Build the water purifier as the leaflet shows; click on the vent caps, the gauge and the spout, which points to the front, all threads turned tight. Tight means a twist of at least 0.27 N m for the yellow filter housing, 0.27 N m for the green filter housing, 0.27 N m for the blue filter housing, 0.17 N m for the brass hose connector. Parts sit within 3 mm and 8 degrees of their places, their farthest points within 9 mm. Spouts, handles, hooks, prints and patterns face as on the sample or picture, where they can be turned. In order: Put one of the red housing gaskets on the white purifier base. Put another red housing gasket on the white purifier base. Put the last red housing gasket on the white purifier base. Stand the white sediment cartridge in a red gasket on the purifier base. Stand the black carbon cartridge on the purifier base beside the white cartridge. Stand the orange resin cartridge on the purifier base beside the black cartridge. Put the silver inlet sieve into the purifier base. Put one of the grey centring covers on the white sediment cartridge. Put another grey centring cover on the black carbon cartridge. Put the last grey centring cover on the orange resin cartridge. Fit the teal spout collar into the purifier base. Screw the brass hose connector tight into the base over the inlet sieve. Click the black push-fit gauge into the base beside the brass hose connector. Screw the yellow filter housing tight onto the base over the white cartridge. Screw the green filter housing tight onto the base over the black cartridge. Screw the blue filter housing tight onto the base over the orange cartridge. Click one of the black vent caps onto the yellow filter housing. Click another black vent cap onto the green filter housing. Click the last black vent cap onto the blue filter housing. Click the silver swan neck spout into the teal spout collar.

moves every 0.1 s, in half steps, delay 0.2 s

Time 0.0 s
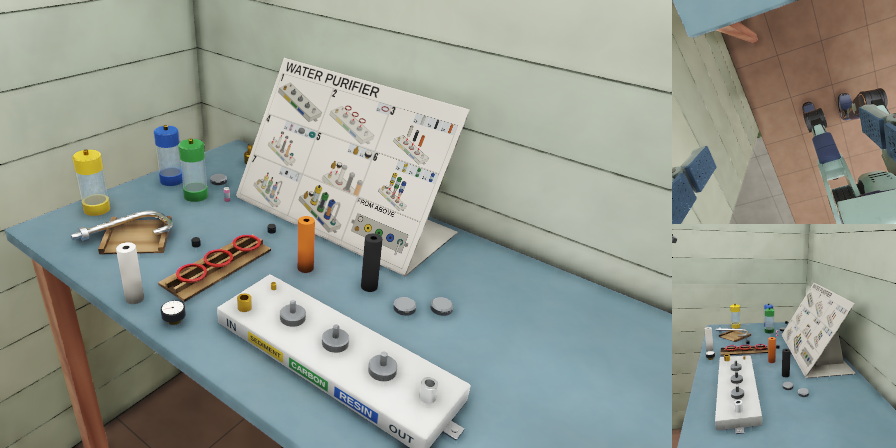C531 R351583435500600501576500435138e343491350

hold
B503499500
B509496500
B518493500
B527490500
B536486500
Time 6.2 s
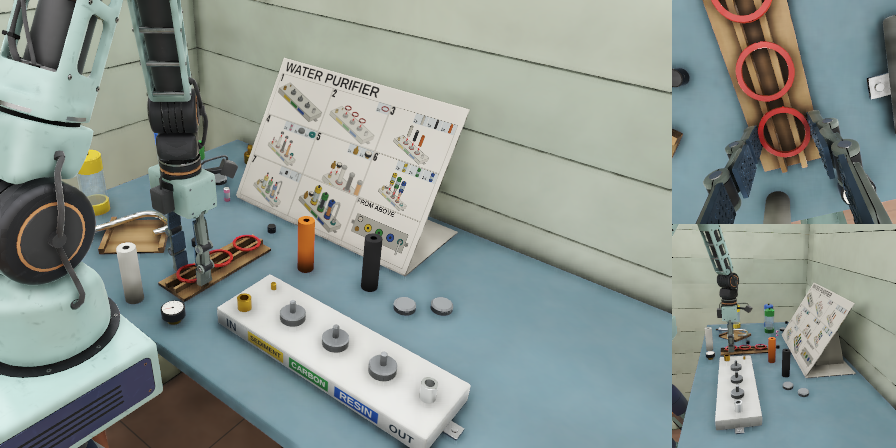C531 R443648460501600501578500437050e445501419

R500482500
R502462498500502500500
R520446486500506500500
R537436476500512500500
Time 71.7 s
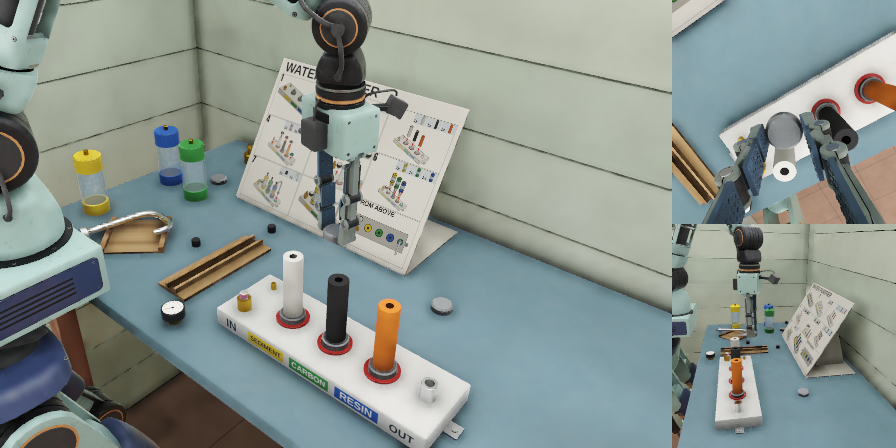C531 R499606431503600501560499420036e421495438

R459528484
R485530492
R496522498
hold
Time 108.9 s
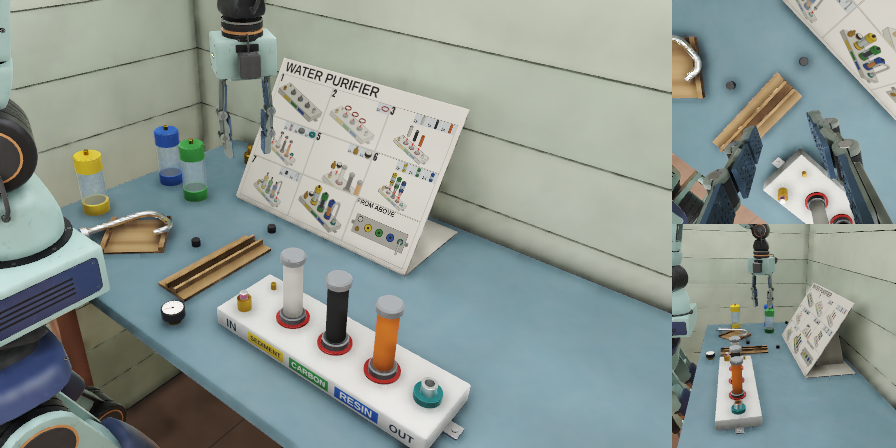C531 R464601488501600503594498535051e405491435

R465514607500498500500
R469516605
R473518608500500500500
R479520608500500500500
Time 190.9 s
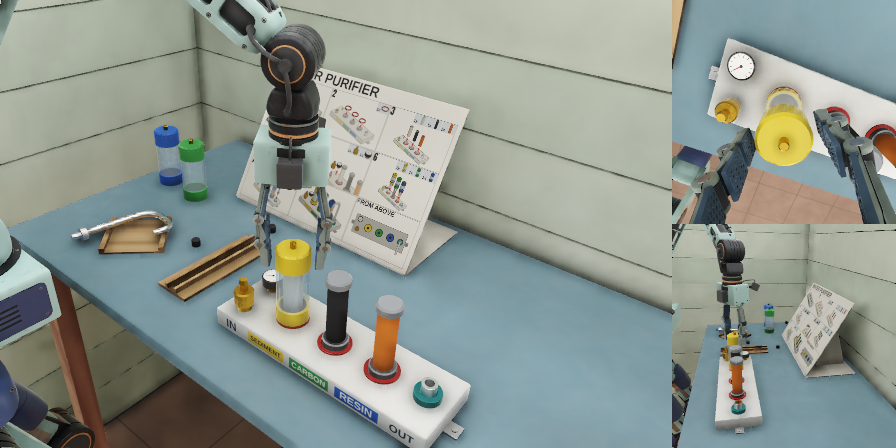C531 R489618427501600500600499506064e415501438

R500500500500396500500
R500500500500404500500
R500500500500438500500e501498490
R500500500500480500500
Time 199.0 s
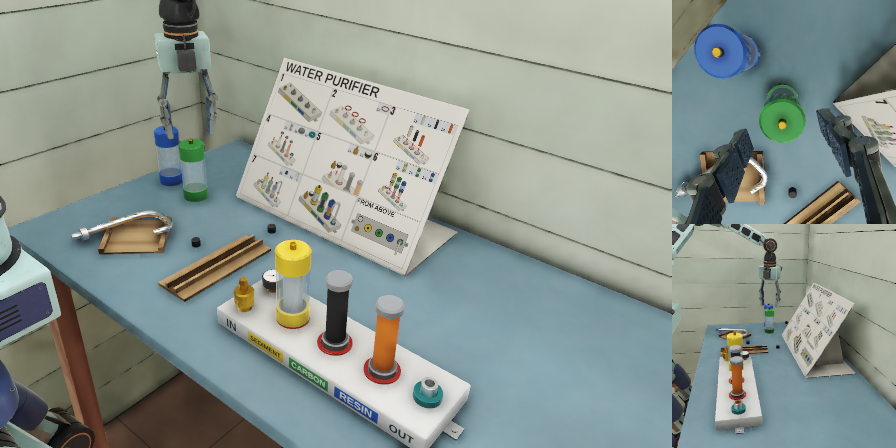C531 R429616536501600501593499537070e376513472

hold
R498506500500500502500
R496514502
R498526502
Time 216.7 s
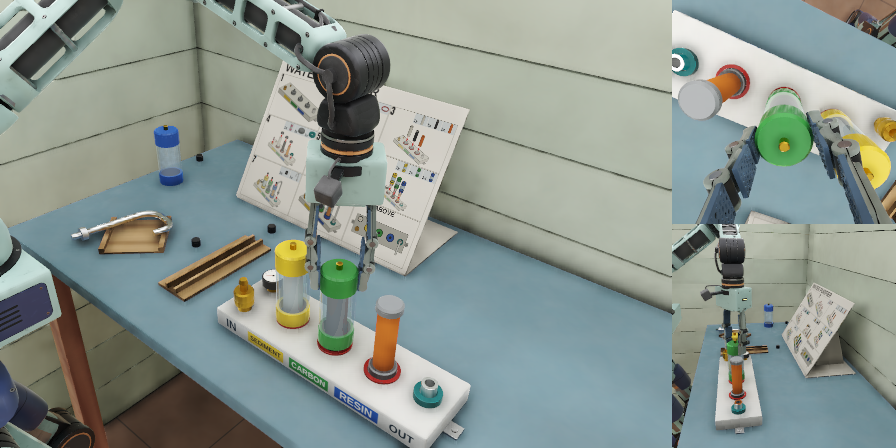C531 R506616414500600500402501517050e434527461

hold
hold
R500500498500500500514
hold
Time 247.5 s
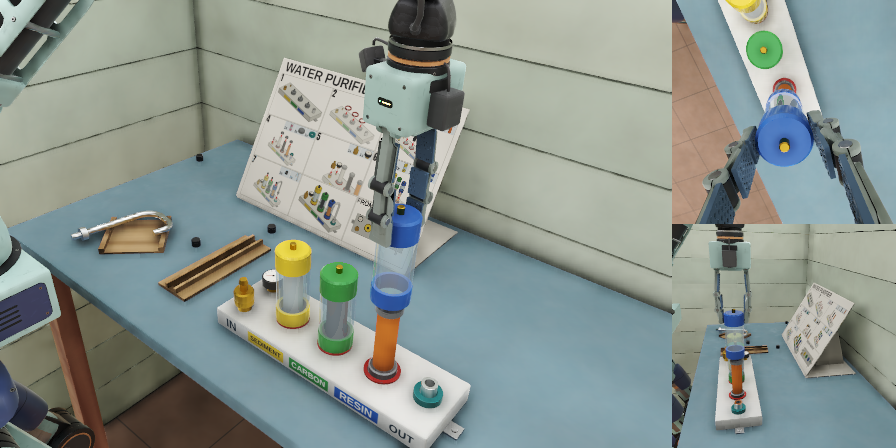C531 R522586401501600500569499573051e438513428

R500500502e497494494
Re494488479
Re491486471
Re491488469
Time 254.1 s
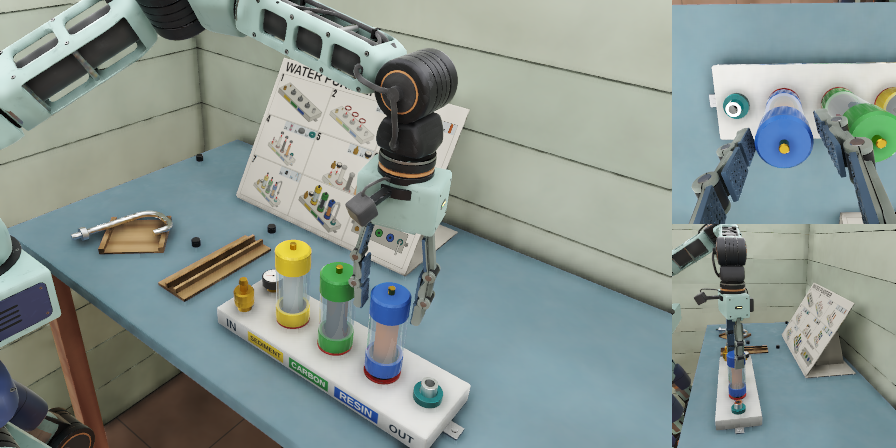C531 R522616401500600500405501532064e449535448

R502500502500396500500
R500500502500394500500
R500498500500394500500
R500498500500396500500e494480479
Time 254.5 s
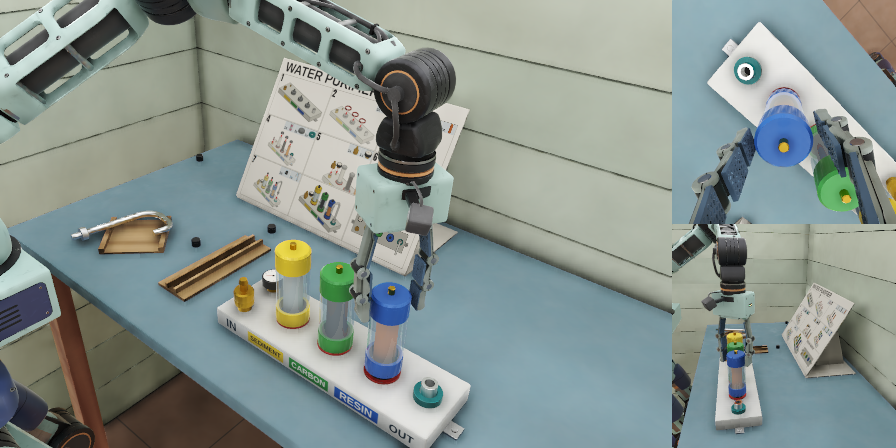C531 R523616401501600499417501444064e447528443

R500500500500396500500
R500502500500394500500
R500500500500394500500e494482477
R500498500500394500500
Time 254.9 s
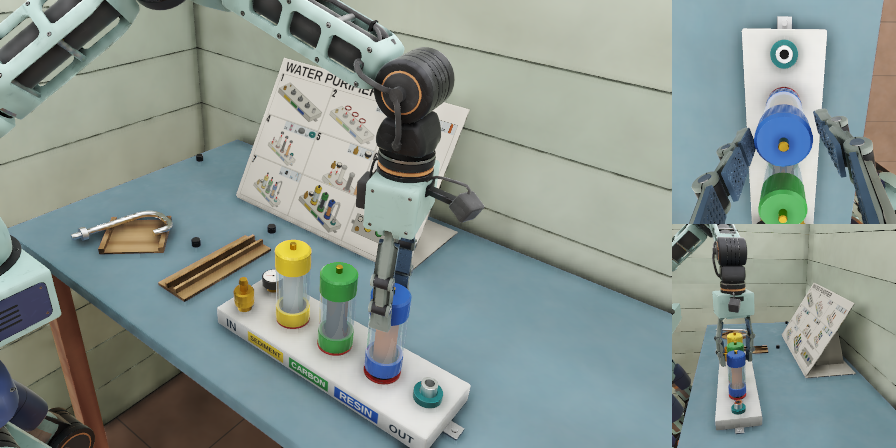C531 R523616401501600500481500402064e445523438

R500500502500394500500
R500500500500396500500
R500500500500396500500e497488476
R500498500500396500500
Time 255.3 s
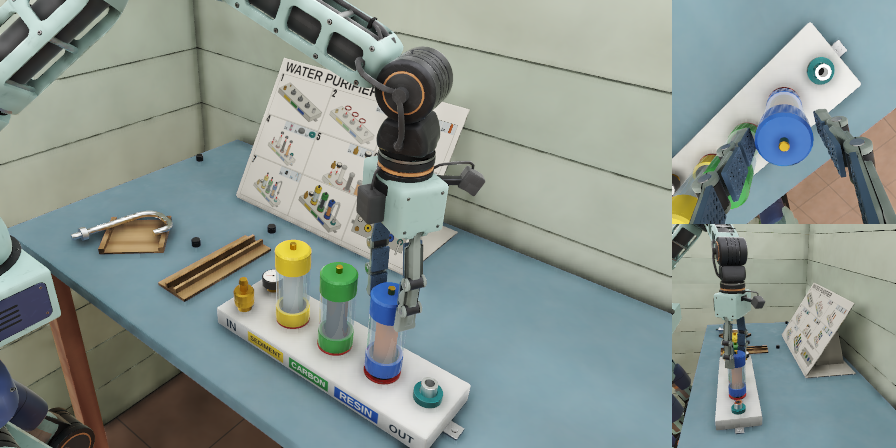C531 R523616401501600500549499413064e444520434

R500500500500394500500
R500500500500396500500
R500500500500392500500e496490477
R500500500500394500500
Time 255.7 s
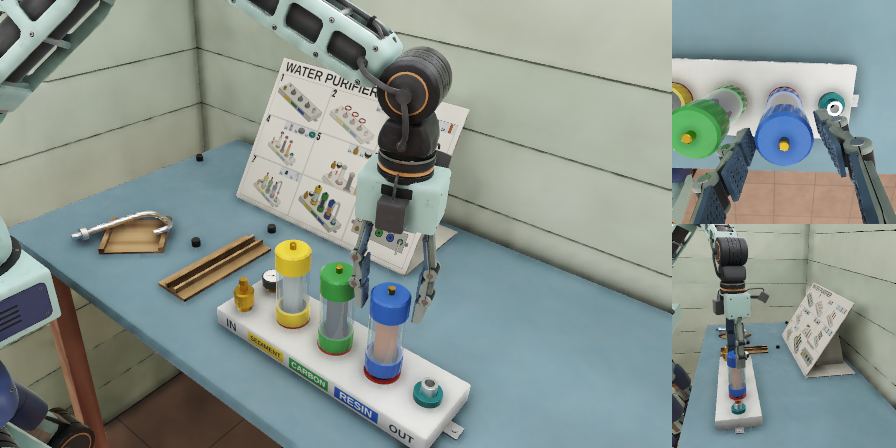C531 R523616401501600500597499474064e443517428

R500500502500394500500
R500500500500396500500
R500500500500394500500
R500500500500402500500
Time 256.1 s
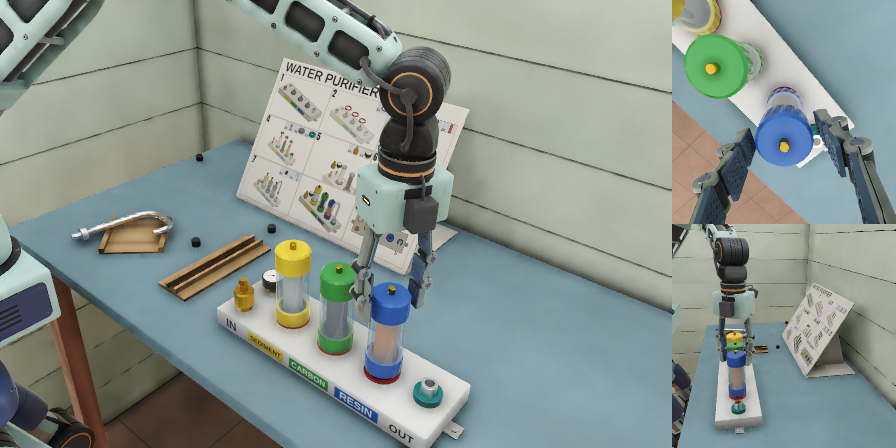C531 R523616401500600500580500560064e442515420

R500500500500438500500
hold
R500500500
hold
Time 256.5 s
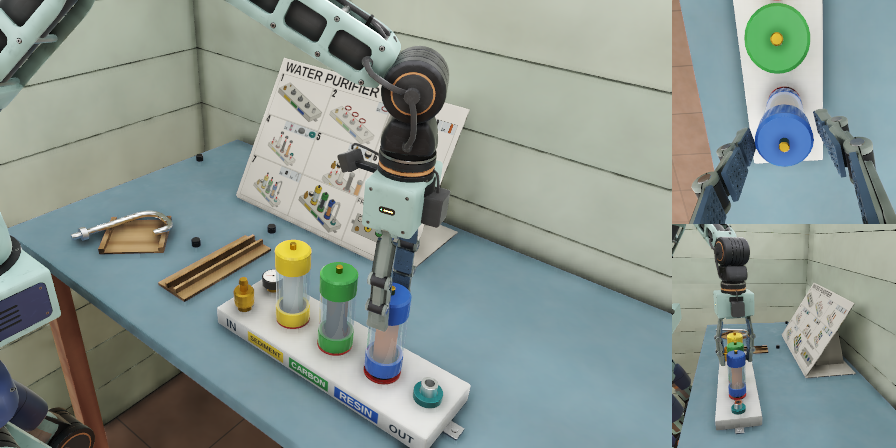C531 R523616401501600499544500590064e442514417

R500500500502500500476
hold
hold
hold
hold
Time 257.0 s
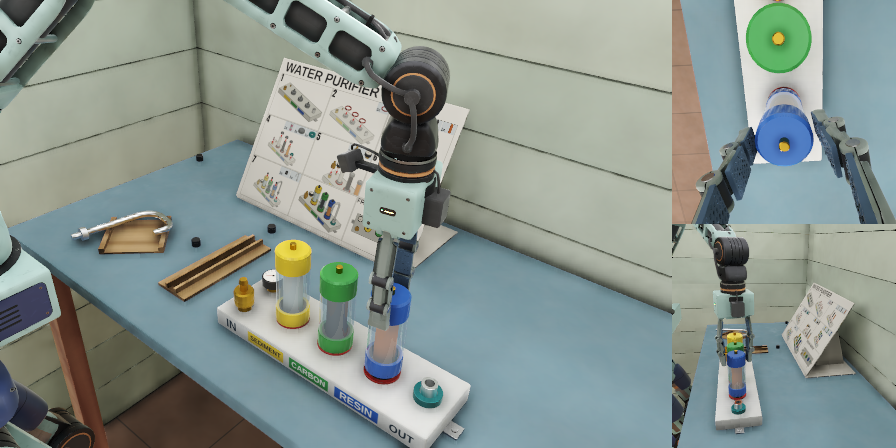C531 R523616401500600500544500590054e442514416

hold
R500500500500508500500e499500512
R500500500500546500500
R500500500500586500500
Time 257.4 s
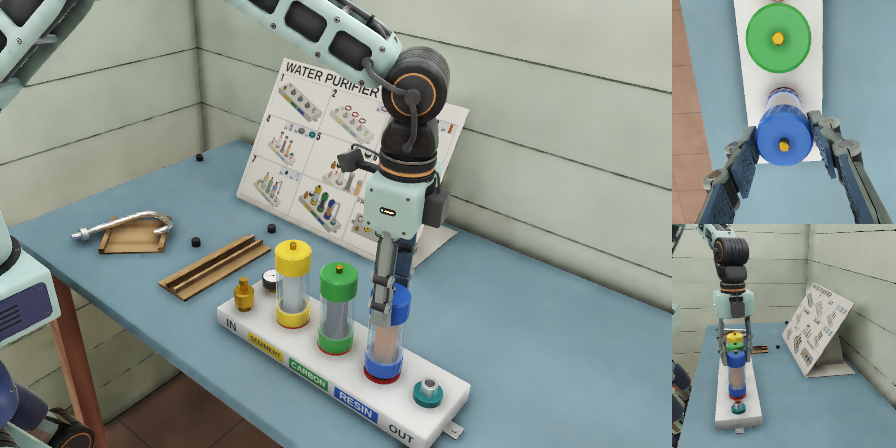C531 R523616401501600500544499590051e442514417

R500500500500604500500
R500500500500606500500
R500500500500608500500
R500500500500608500500e503512532
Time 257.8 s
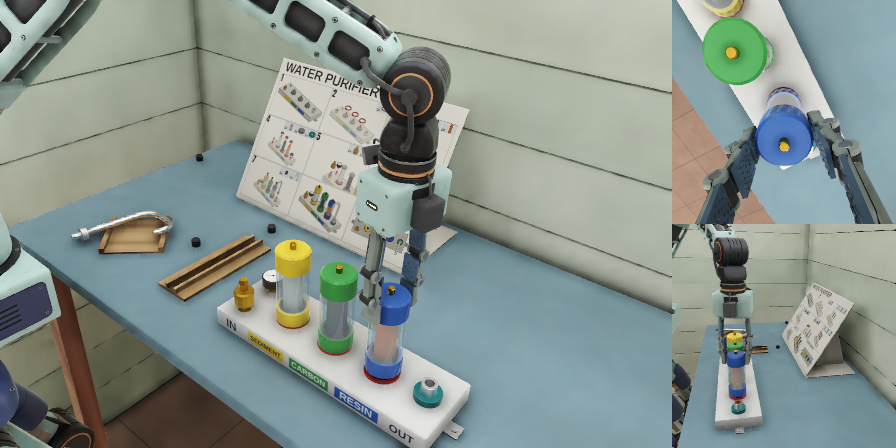C531 R523616401501600501589499546051e443515422

R500500500500610500500
R500500500500608500500
R500500500500608502500
R500500500500608502500
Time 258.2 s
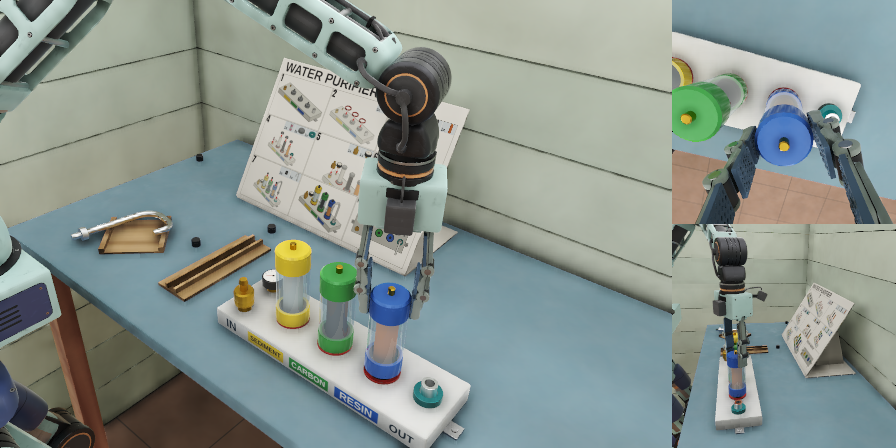C531 R523616401502600501594499466051e443518428

R500500500500608502500e507518533
R500500500500608502500
R500500500500606502500
R500500500500608500500
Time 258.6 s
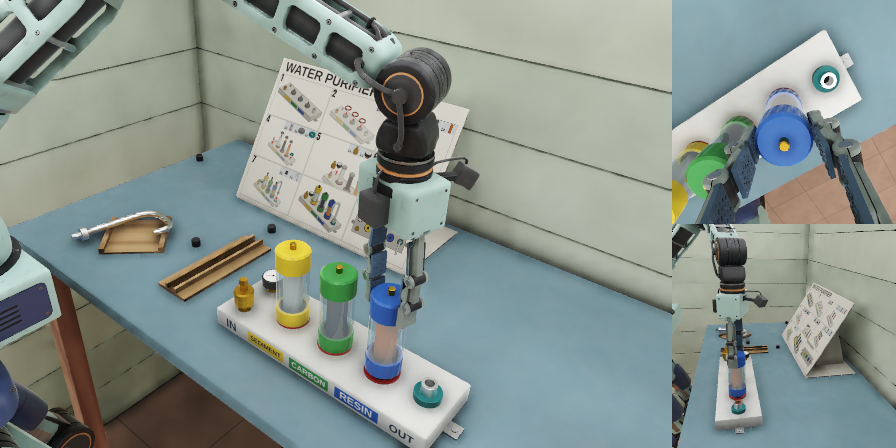C531 R523616401502600500540499408051e444521435

R500500498500610500500e507524529
R498500498500610500500
R498500500500606500500
R498500500500606500500
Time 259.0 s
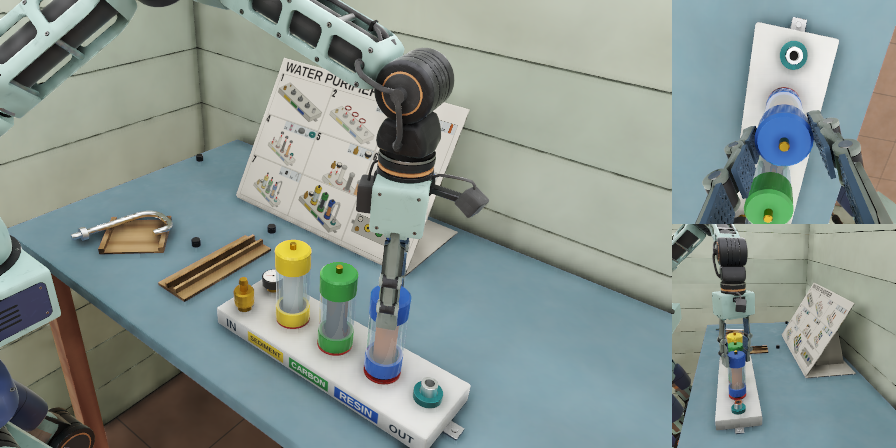C531 R523616401501600499469500405051e446524439

R498500498500608500500e507526525
R498500498500610500500
R498500500500610500500
R498500500500600500500
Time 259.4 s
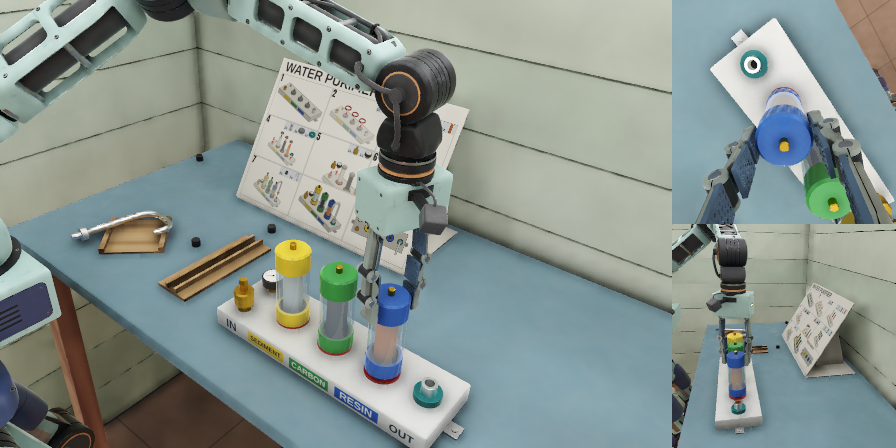C531 R523616401501600500410500456051e447529444

R498500500500562500500e505518515
R498500500498522500500
hold
hold
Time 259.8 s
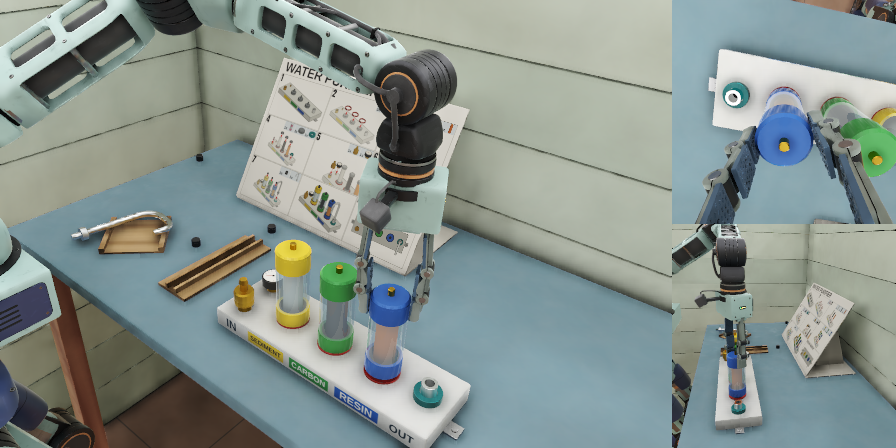C531 R523616401501600500403501524051e449534448

R500500498500498500513
hold
hold
hold
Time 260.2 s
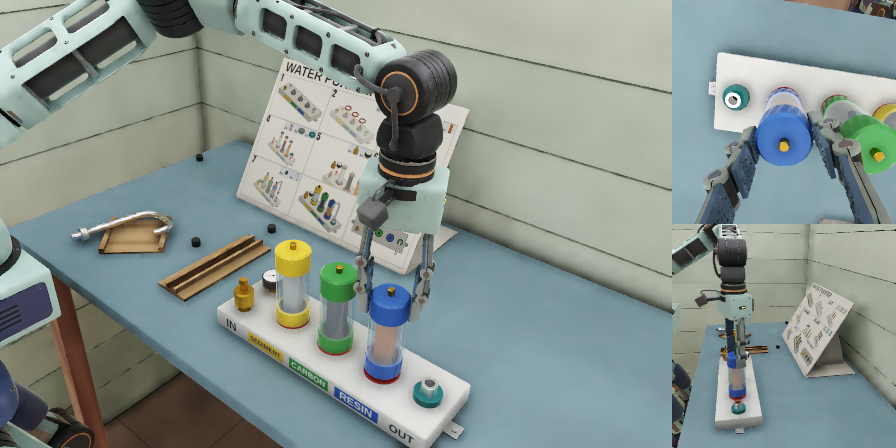C531 R523616401501600500403501524052e449534448

R500500502500492500500
R500500500500456500500
R500500500500416500500
R500500500500396500500
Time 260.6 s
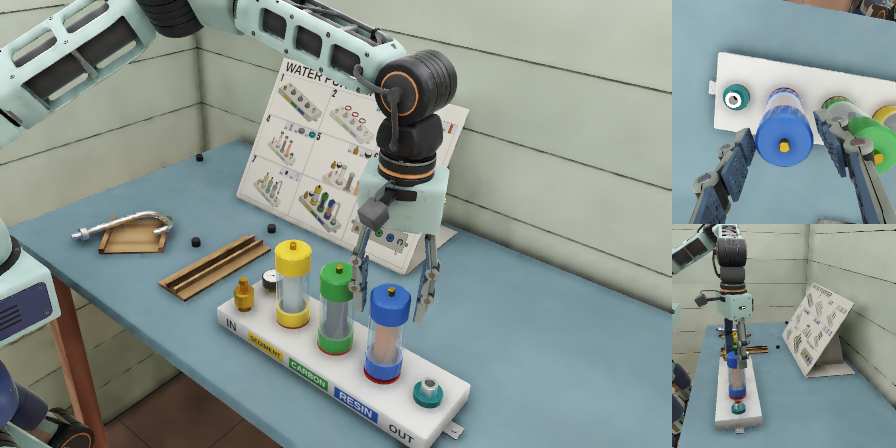C531 R523616401501600499402501517065e448533447

R500500500500392500500e492478483
R500500500500390500500
R500500500500392500500
R500500500500392500500
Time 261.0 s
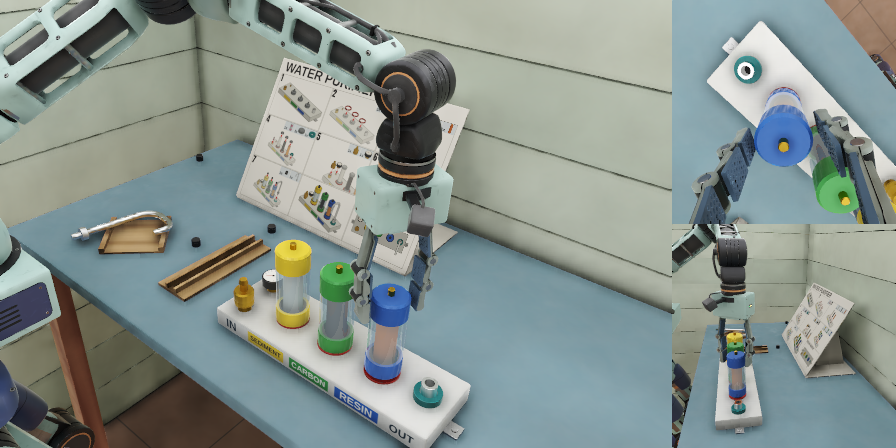C531 R523616401501600499412500452065e447529444

R500500500500392500500e494480477
R500500502500394500500
R500500500500392500500
R500498500500392500500e495482473
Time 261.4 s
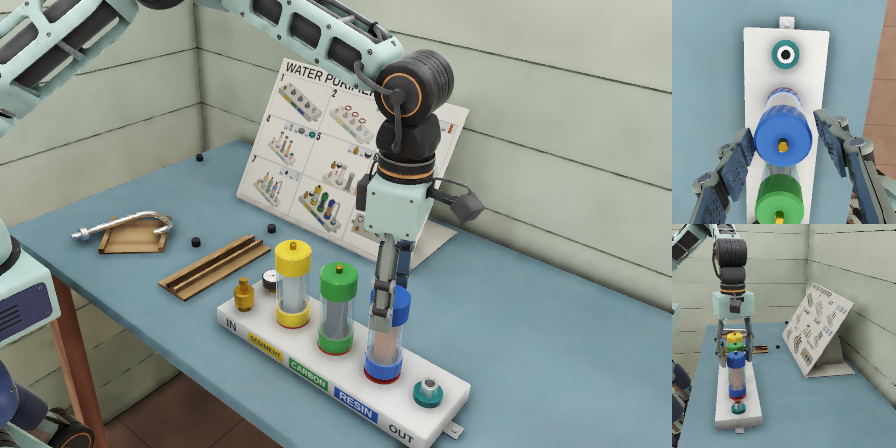C531 R523617401501600499485500401065e445523437

R500498500500392500500
R500500502500392500500
R500500500500390500500e497488476
R500500500500392500500
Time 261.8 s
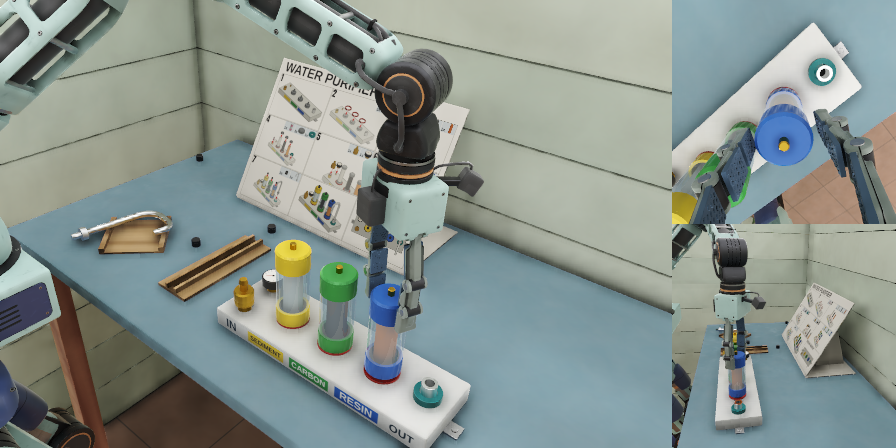C531 R523616402501600500562499421065e444519431

R500500500500392500500
R500500500500392500500
R500500500500392500500
R500500500500392500500e497492476
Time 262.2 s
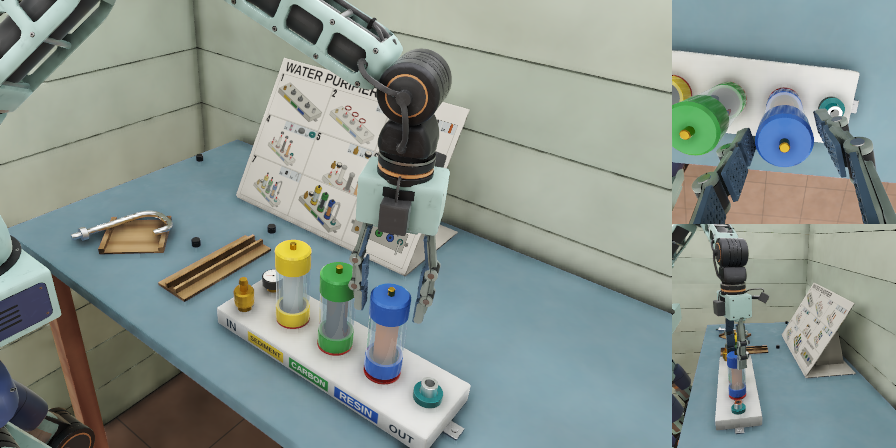C531 R523616401501600500600499491065e443516425

R500500500500392500500
R500500500500392500500
R500498500500398500500
R500498500502438500500
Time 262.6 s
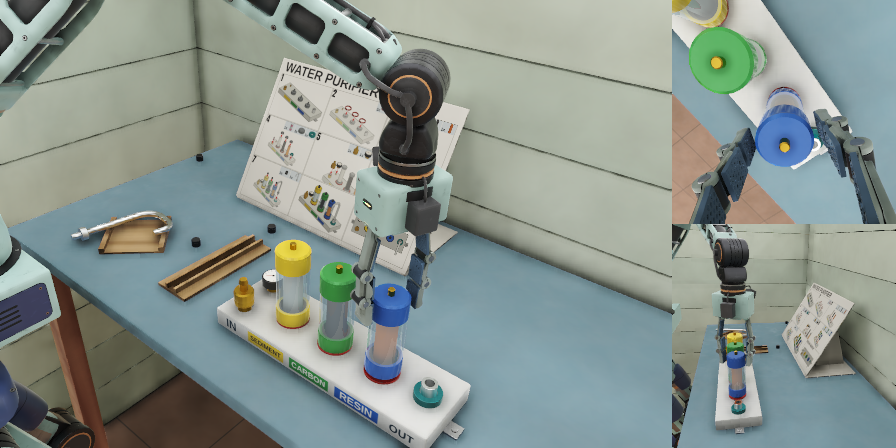C531 R523617402501600500574500567065e442515419

R500500500502478500500
hold
hold
R500500500500502500476
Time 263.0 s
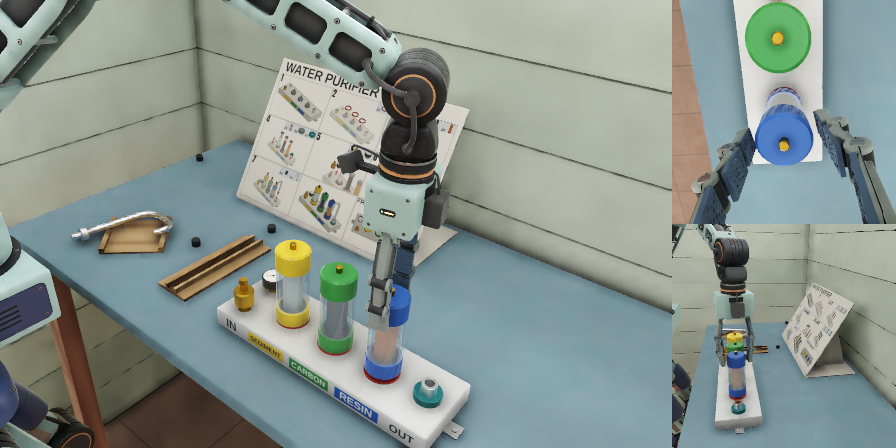C531 R523616401500600500543500590065e442514416

hold
hold
hold
hold
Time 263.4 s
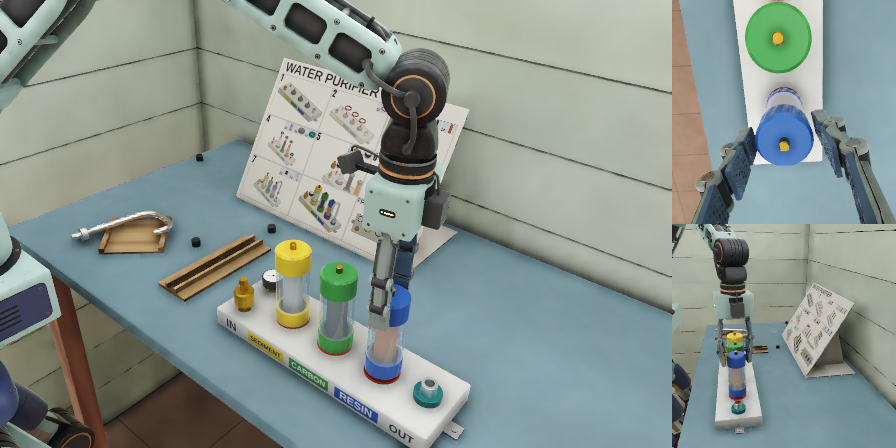C531 R523616401500600500544499590051e442514416

hold
R500500500500508500500
R500500500500546500500e500502520
R500502500500586500500
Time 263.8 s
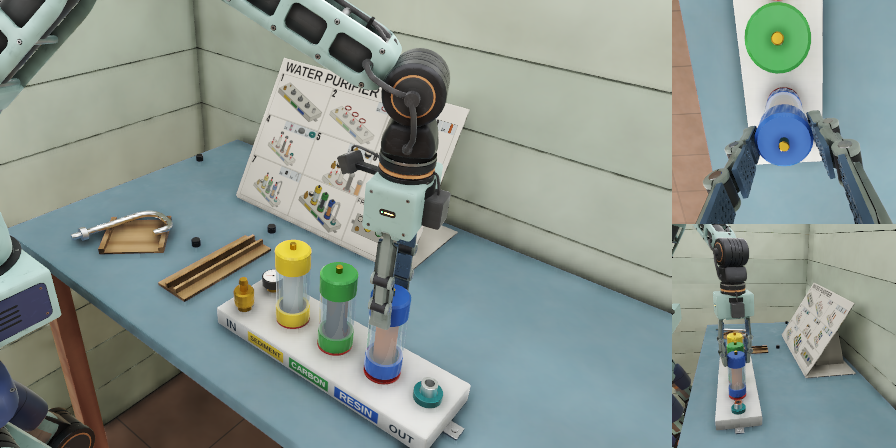C531 R523616401500600500544499590051e442514416

R500502500500604500500
R500502500500606500500
R500502500500608500500
R500502500500608500500
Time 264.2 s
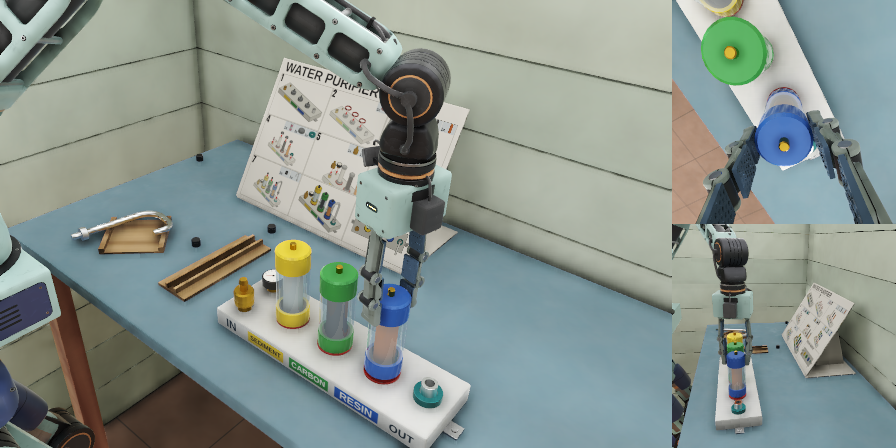C531 R523616401501600501589499546051e443516422

R500502500500610500500e504514535
R500502500500610500500
R500502500500608500500
R500502500500608502500
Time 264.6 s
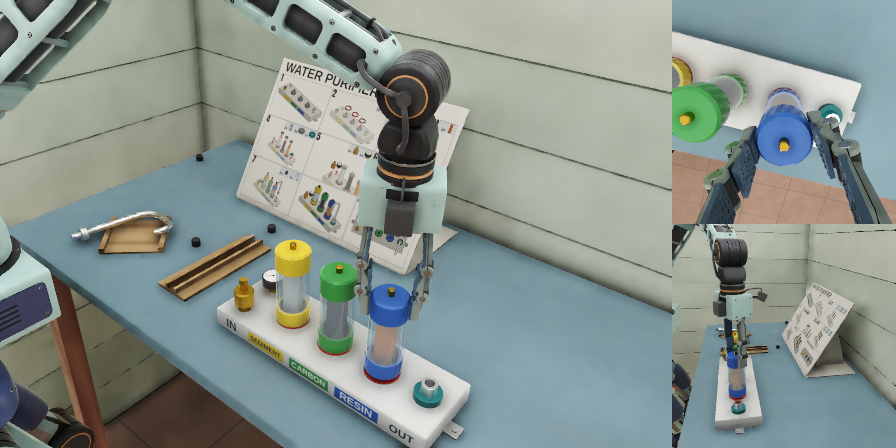C531 R523617401502600501594499466051e443518429

R500502500500608502500
R500502500500606502500e507520531
R500502500500608502500
R500502498500608500500
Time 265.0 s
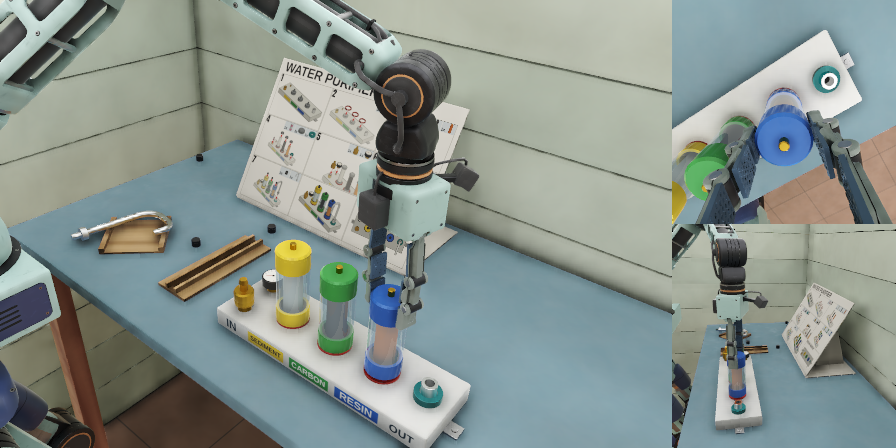C531 R523617401502600500549499413051e444520433

R500502498502608500500e507522527
R500502498502608500500
R498502498502608500500
R498502498502610500500
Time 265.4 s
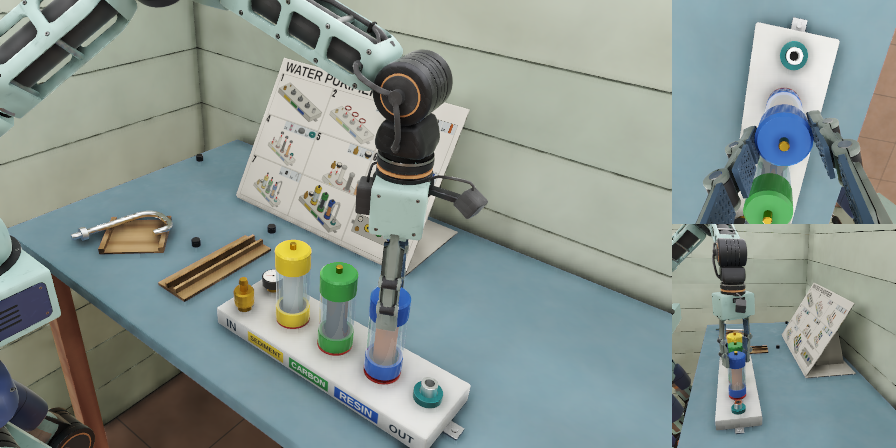C531 R523617401502600499470500405051e446525439

R498502498502610500500e508526523
R498502498502610500500
R498502498500608500500
R498502498500602500500e506524519
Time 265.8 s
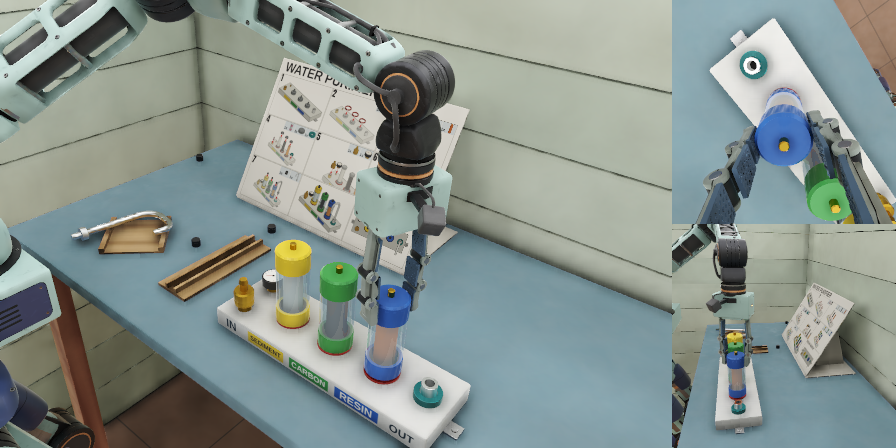C531 R523617401501600499406501466051e448531446

R498502498500562500500
hold
hold
hold
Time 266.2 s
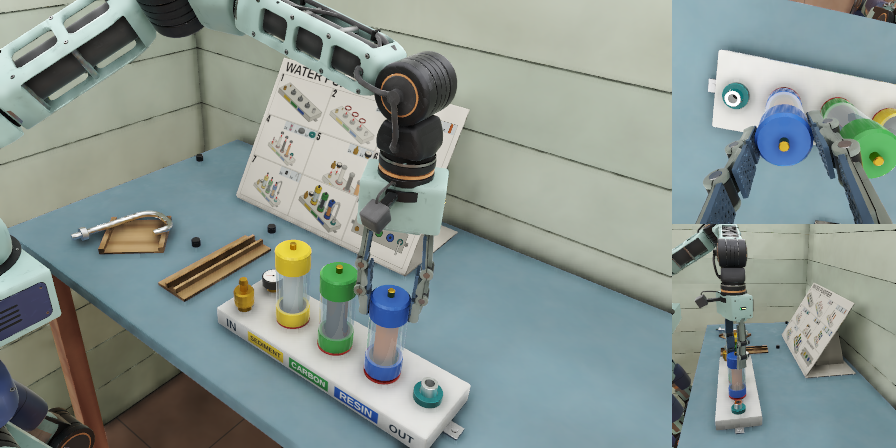C531 R523617401501600500403501524051e449534448

R498500498500500500514
hold
hold
hold
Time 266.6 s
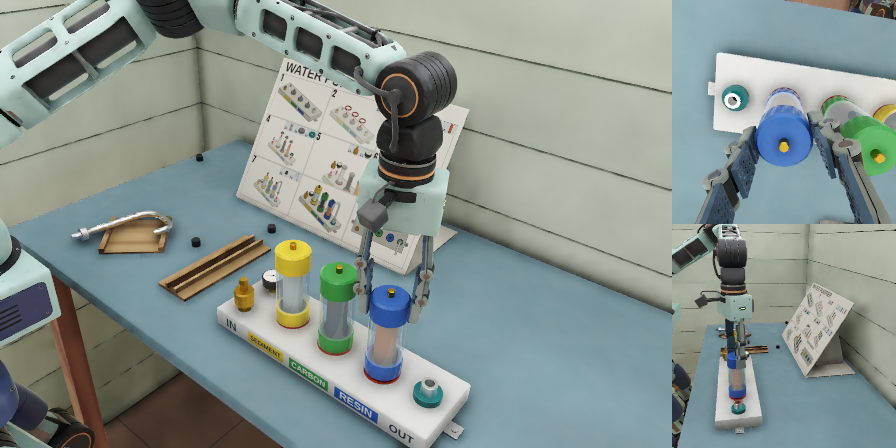C531 R522617401500600500403501524061e449534448

R502502502500476500500
R502500500500432500500
R500498500500402498500e491478485
R500498500500392498500
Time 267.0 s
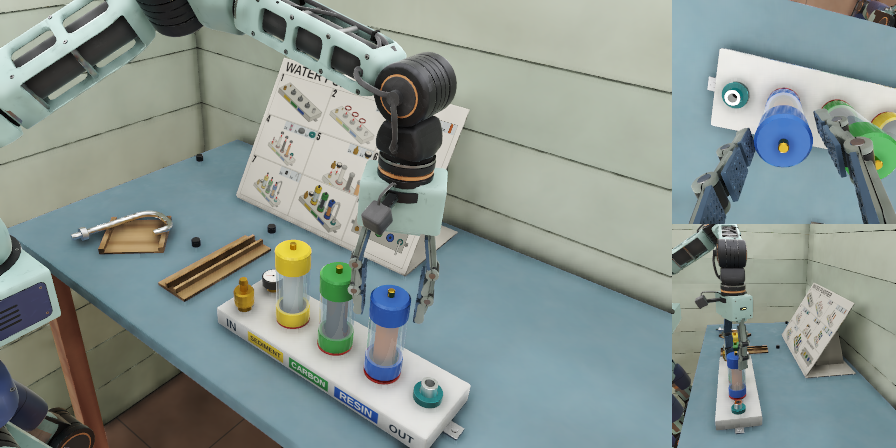C531 R523617401500600499401500511065e449534448

R500500502500390500500
R502500500500392500500
R500500500500390500500e494478479
R500500500498392500500
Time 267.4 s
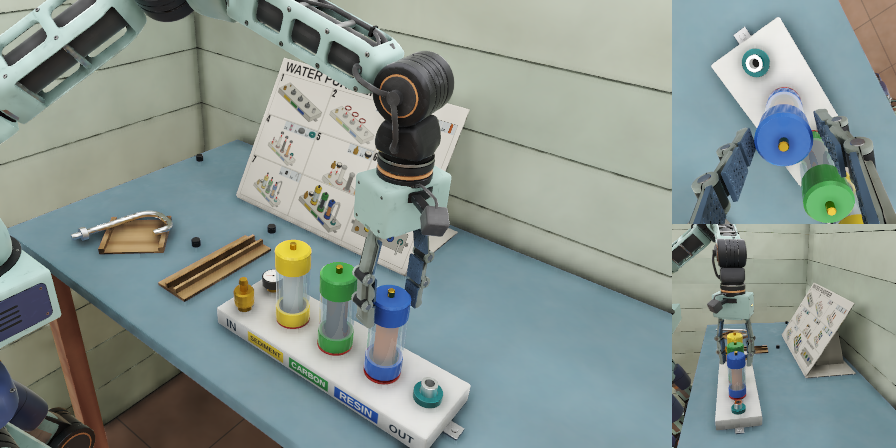C531 R523617401501600500430501428065e446527442

R500500500498392500500
R500498500500392500500
R500498500500392500500e495484475
R500500502500394500500
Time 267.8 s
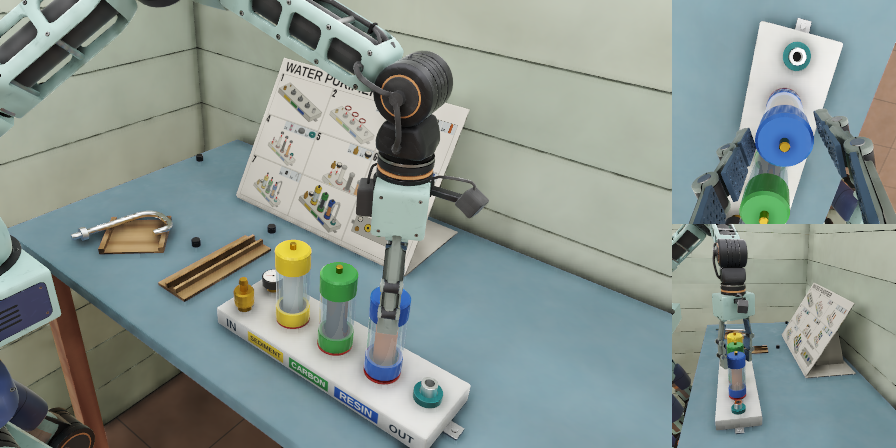C531 R523617401502600500506500400065e445522436

R500500502500392500500
R500500498500392500500
R500500500500392500500e497486476
R500500502500394500500
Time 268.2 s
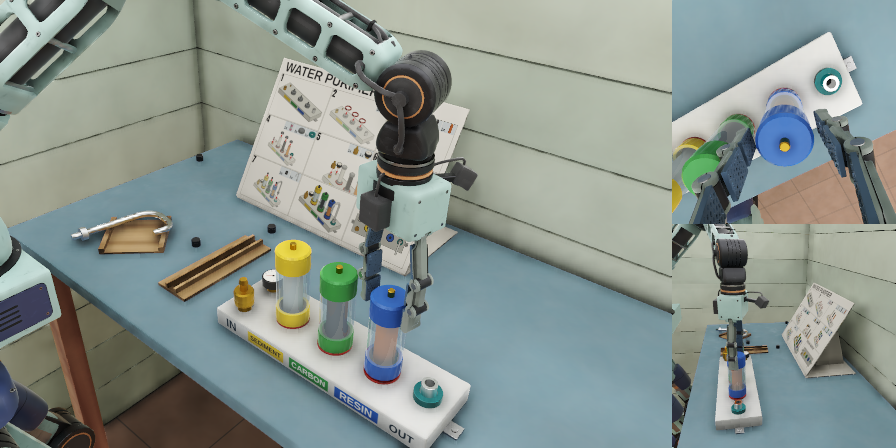C531 R523617401501600500577499436065e444519430

R500500502500392500500
R500500498500392500500
R500500500500394500500
R500500500500390500500e496492477
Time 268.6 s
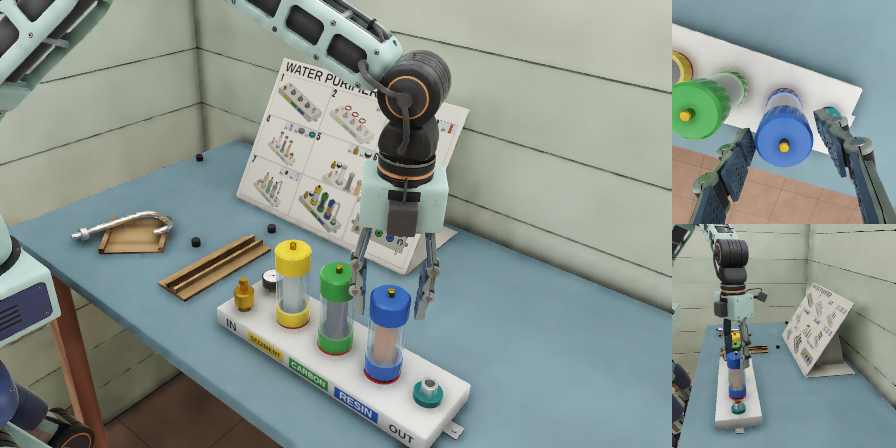C531 R523617402501600500600499501065e443517426

R500500500500390500500
R500500500500394500500
R500498500500418498500
R500498500500460498500
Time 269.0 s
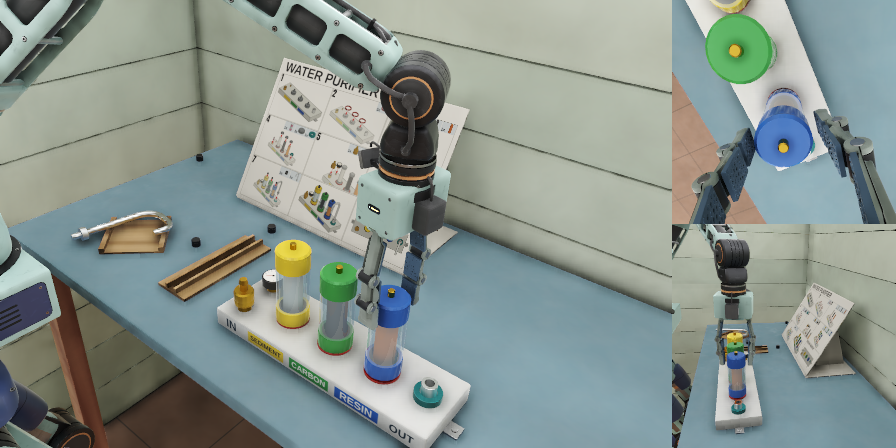C531 R523617402500600500567500574065e443515420

R498500500500490500500
hold
R500502500
hold
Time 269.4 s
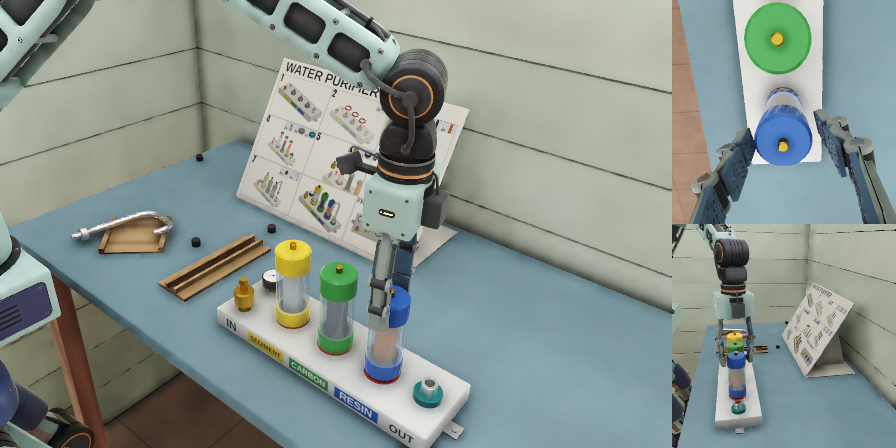C531 R523617402501600500543500590065e442514417

hold
hold
hold
R500500500500500500476
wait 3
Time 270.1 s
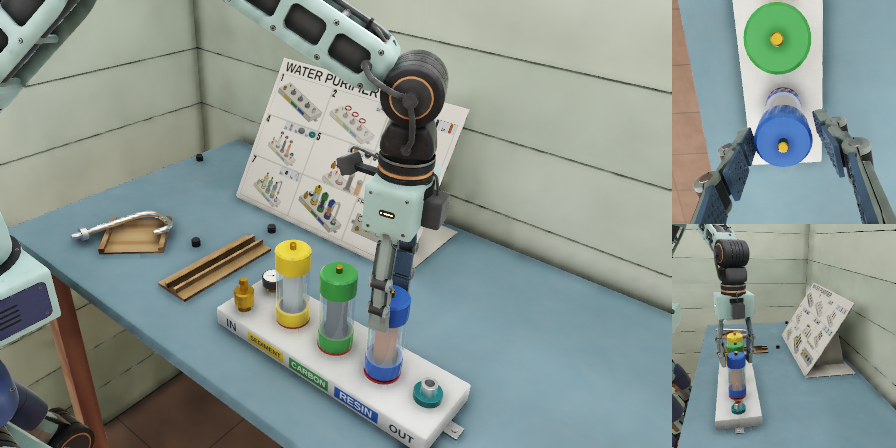C531 R523617402501600500544500590058e442514417

hold
hold
R502502502500526500500
R502502502500568500500
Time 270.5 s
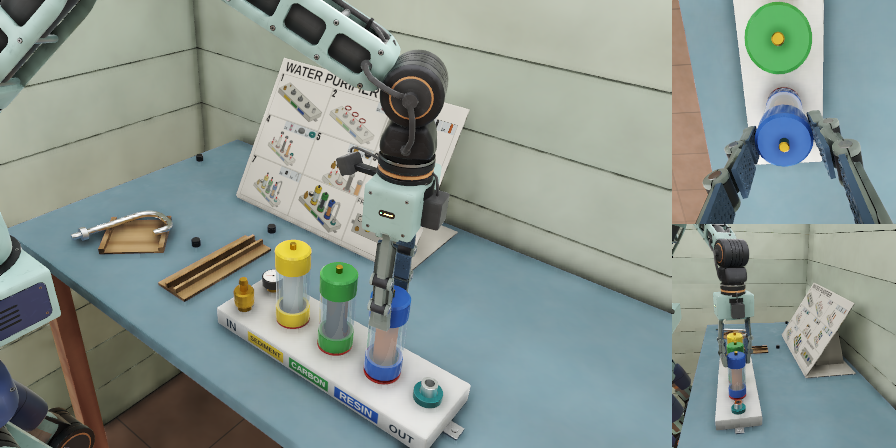C531 R523617401501600500544500590051e442514417

R502502502500596500500e503508528
R502502502500608500500
R500502502500610500500
R500502500500610500500
